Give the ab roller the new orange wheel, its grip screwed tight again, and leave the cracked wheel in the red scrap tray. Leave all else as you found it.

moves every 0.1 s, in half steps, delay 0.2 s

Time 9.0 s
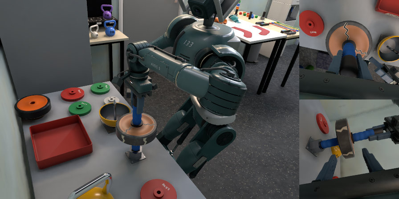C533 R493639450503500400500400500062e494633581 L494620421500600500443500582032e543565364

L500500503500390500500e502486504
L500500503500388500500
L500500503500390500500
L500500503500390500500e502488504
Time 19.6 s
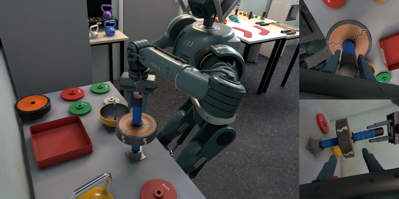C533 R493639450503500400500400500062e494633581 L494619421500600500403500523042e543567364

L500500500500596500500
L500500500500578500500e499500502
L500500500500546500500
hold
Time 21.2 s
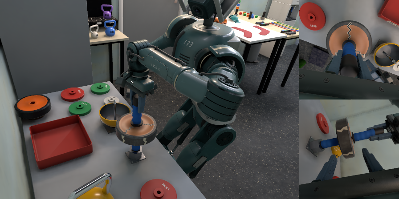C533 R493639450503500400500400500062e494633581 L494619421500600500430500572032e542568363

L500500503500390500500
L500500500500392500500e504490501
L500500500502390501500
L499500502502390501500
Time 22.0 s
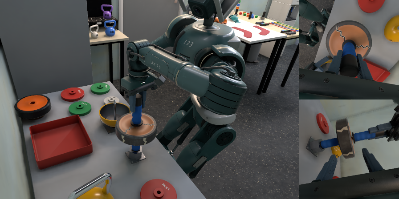C533 R493639450503500400500400500062e494633581 L494619421500600499433499426032e543564364

L499500502502390501500
L499500502502390501500
L499500502502392501500e506488502
L499500502502392501500
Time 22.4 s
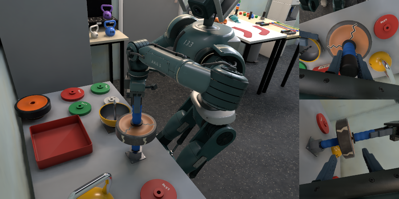C533 R493639450503500400500400500062e494633581 L494619421500600499509499400032e544562365

L499500502502390501500
L500500500502390501500e506492502
L500500500500392503500
L499500502500392503500
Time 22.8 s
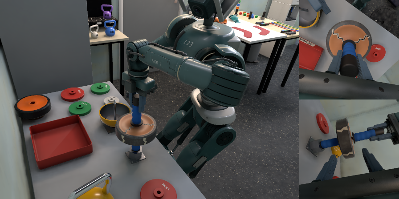C533 R493639450503500400500400500062e494633581 L494619421501600500579499439032e544560366

L499500502500404500500e503486505
L497500500500422500500
L500500500502456501500
L500500500502484501500
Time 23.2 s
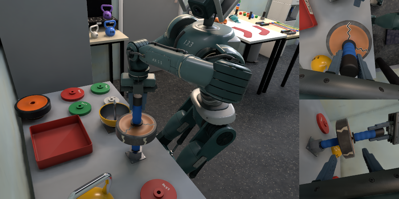C533 R493639450503500400500400500062e494633581 L494619421501600500599500512032e545557367

hold
hold
L499500502500502500510
hold
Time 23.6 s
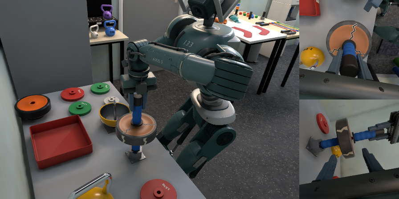C533 R493639450503500400500400500062e494633581 L494619421500600500595500532032e546557367

hold
hold
L500500500500504500500
L500500500500530500500
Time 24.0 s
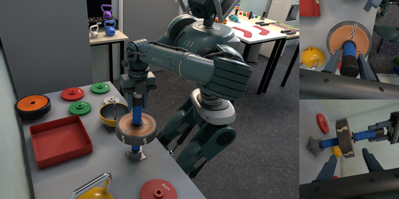C533 R493639450503500400500400500062e494633581 L494619421500600500595500531042e545556367

L500500500500562500500
L501500498500588500500e501508496
L501500498500602500500
L500500500500608500500
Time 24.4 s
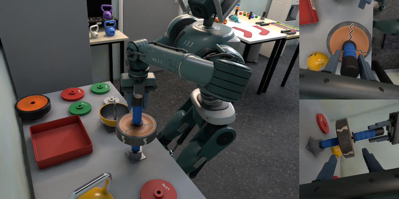C533 R493639450503500400500400500062e494633581 L494619422500600500600500508042e545558366

L500502500501610498500e495510496
L500500500501608498500
L500500500500608500500
L500500500500608500500e497512497
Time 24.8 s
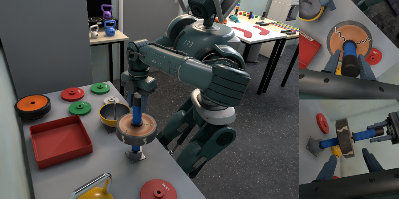C533 R493639450503500400500400500062e494633581 L494619421500600500575500434042e544560365

L500500500500608500500
L500500500500608500500e498506499
R501500496 L500500500500608500500
R505508478 L500500500500610500500
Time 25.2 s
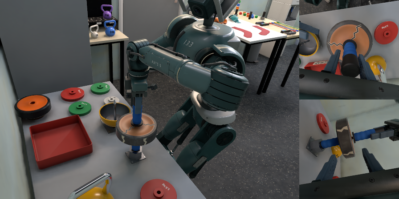C533 R493639450503500400500400500062e494633581 L494619421500600500504500400042e544563365

R508514460 L500502500501610498500e500506497
R509512450 L500500500501608498500
R506508450 L500500500500608500500
R503504450 L500500500500608500500
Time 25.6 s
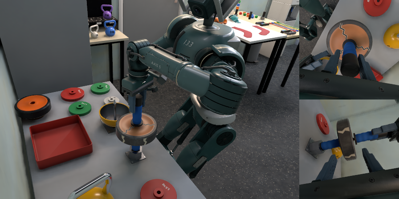C533 R494641445503500400500400500062e494637576 L494619421500600500429500429042e543564364

R501502450 L500500500500608500500e498506499
R502500454 L498500499500608500500
R501500462 L500500500500610500500
R501500477 L500500500500610500500e498506499
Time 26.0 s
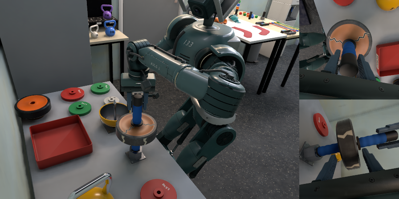C533 R495642434503500400500400500062e494641565 L494619421500600500400500503042e543566364

L500500500500608500500
L500500500500594500500
L500500500501578498500e498506499
L500500500501546498500
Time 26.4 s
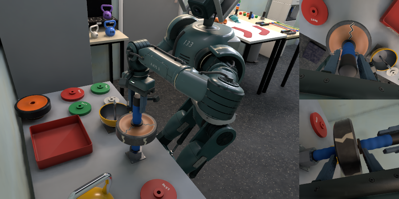C533 R495642429503500400500400500062e494643560 L494619421500600500434500575042e542568364

hold
hold
R500500500498500499460 L500500500500500500460
R500500500498500499460 L500500500500500500460
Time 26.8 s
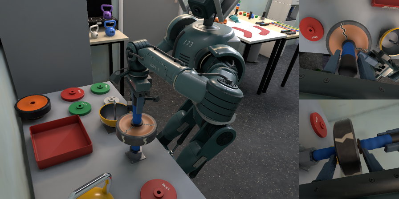C533 R495642429502500400500400500062e494643560 L494619421500600500466500594042e542569363

R500500500500500500460 L500500500500500500460
R500500500502500501460 L500500500500500500467
R500504500503500500460
hold
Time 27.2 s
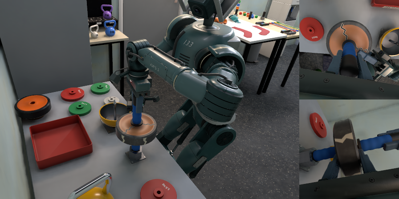C533 R495641429503499400500400501040e495643560 L494619421500600500466500594032e542569363

L500500500500494500500
L500500500499468502500
L500500500499436502500e502494501
L500500500500412500500
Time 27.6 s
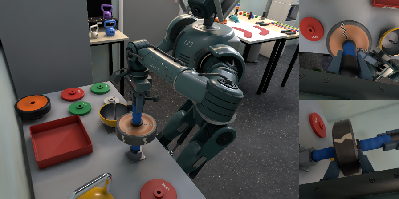C533 R495641429502499400500400501040e495643560 L494619421500600500464500593032e542569363

L499500502500400500500e503488503
L499500502500392500500
L500500500500390500500
L500500500500392500500e503488503
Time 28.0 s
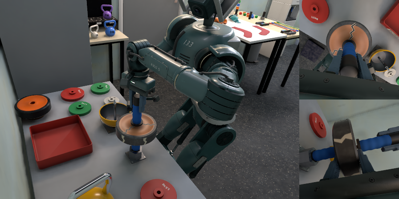C533 R495641429502499400500400501040e495643560 L494619421500600500417500557032e543567364

L499500502500392500500
L499500502500390500500
L499498502500390500500
L499498502500390500500e502486504
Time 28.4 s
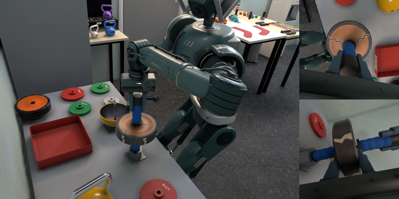C533 R495641429502499400500400501040e495643560 L494619421500600500402500478032e543565364

L499498502500392500500
R500504500 L499498502500390500500
L499498502501390498500
L499498502501390498500e503488503
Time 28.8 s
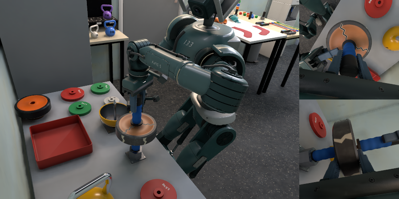C533 R495641429502499400500400501040e495643560 L494619421500600499449499414032e544563365

L500498500502392501500
L500498500502392501500
L499498502502390501500e506486502
L499498502502390501500
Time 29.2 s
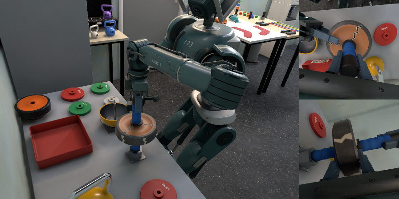C533 R495641429502499400499400501040e495643560 L494619421500600499529499404032e544561365

L499498502502390501500
L500498500502392501500e506490502
L500498500502394501500
L499498502502404501500
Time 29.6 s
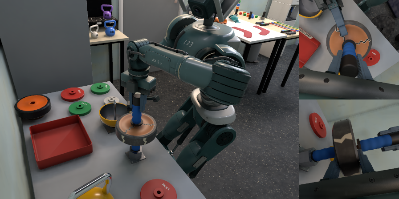C533 R495641429502499400500400501040e495643560 L494619421500600499590499456032e544559366

R499504502500500500500 L499498502502422501500e505490504
L500496500500454500500
L500494500
hold
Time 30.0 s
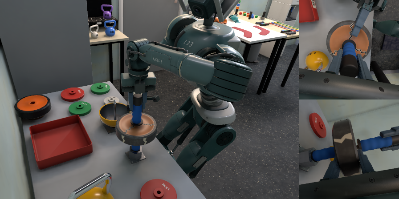C533 R495641429503499400500400501040e495643560 L494618421500600500597500525032e545557367

hold
hold
L500480500500490500500
L498462496500480500500
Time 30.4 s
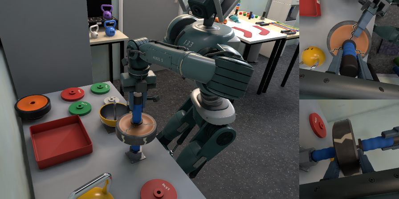C533 R495641429503499400500400501040e494643560 L494618421500600500595500531032e546556367

L498460477500476500500
L497470455500476500500
L493486431500476500500
L492498414500476500500
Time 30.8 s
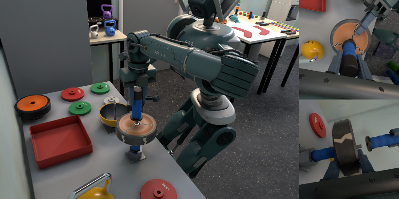C533 R495641429503499400500400501040e494643560 L494611418500600500590500544032e548555367

L492504408500478500500
R500500500 L493504410500478500500
R500478500 L495504411498476499500
R500452500e497498497 L494502415498476499500
